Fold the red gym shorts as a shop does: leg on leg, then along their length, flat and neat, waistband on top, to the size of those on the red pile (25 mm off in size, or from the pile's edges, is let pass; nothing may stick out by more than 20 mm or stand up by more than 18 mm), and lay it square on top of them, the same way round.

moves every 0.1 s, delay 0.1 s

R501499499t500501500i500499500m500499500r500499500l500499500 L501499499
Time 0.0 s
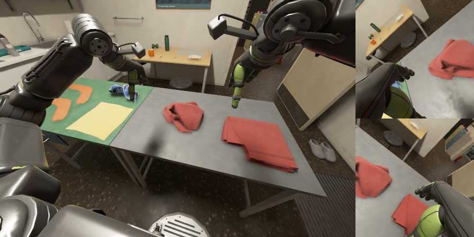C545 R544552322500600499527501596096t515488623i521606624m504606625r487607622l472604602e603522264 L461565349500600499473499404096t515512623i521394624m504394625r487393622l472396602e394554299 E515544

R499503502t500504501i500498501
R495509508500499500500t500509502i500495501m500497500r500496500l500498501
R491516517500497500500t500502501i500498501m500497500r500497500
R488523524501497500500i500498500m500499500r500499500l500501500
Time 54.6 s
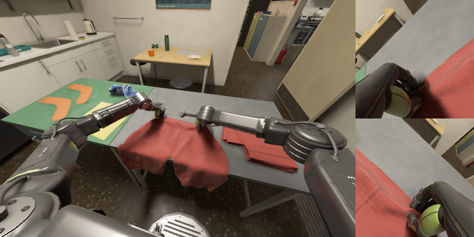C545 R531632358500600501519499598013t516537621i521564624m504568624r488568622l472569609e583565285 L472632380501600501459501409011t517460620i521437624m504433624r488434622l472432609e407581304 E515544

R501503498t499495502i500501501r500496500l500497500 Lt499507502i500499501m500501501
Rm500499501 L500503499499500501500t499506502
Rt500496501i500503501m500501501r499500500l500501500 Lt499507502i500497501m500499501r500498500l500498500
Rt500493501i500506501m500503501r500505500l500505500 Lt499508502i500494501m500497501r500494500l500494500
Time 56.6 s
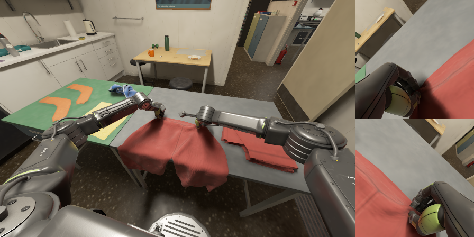C545 R531632358500600501519499598002t517544620i521560623m504562623r487561622l473563609e583565285 L472632380501600501459501409000t517454619i521440624m504441623r488440622l473437609e407581304 E515544

Rt499501501i500496500m500498501r500497500l500498500 L500503499t499502502i500504500r500502500l500503500
R502503498t499502500l500498500 Lt499503502i500503500r500502500
Rt500504499i500496499m500498500r500498499l500498500 Lt499503502m500499501l500502500
Rt500508497i500494498m500496499r500497499l500498500 Lt499500501i500503500m500500501r500502500
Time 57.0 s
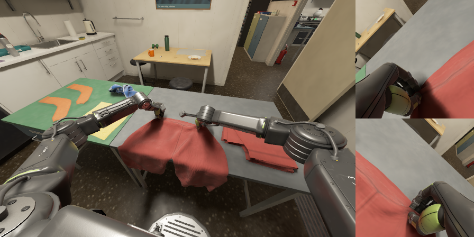C545 R531632358500600501518499598003t517542621i521559624m504561624r487559622l472560609e583565285 L472632380501600501459501409000t517457621i521442624m504441623r488443622l473441609e407581304 E515544

Rt501514494i499490496m500494498 L500503498t500493497i499507498m500502500
Rt502520490i499486495m501493497l500499500 Lt501484493i499511496m500505499l500501500
R501503498t503528484i499482492m501491496 Lt503476487i499516493m501508497r500502500l500502500
Rt504529483i500481492m501491496 Lt504473485i499518492m501508497
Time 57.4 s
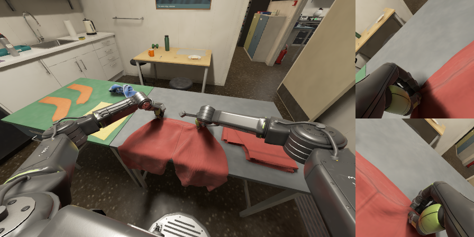C545 R531632358500600501518499598001t517543621i520559624m504559624r487557621l472559609e583565285 L472632380501600501459501409000t516456621i521442625m504443624r488444622l473442609e407581304 E515544

Rt504529483m500491496l500499500 Lt504471483i499521491m501507497
Rt503530483i499479491m500490496r500499500 Lt504470482m500507497l500501500
Rl500499500 Li500522491m500508497r500501500l500501500
Rt502530482m501490496r500498500l500499500 Lt505470481i501523490r500502500
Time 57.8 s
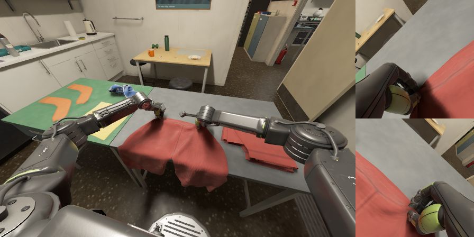C545 R531632358500600501519499598000t519544621i524559625m504559624r487556621l472558609e583565285 L472632380501600501458501409000t515455621i519442625m504445623r488446622l472444609e407581304 E515544

R501503499t502530482i496478491m501489496l500498500 Lt505469481i501523490l500501500
Rr500498500 Lm501508496l500501500
Rt502531482
Rt502532481i496478490m500489495r500498500l500499500 Ll500501500
Lm500509496r500501500
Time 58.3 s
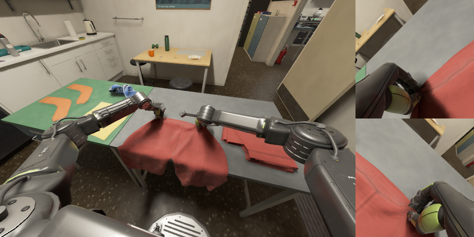C545 R531632358500600501519499598000t519543621i524558625m504558624r487554622l472556609e583565285 L472632380501600501459501409000t516455621i520442625m505445624r488447622l472445609e407581304 E515544

Ri497477490
Li499524489
hold
Rl501499500
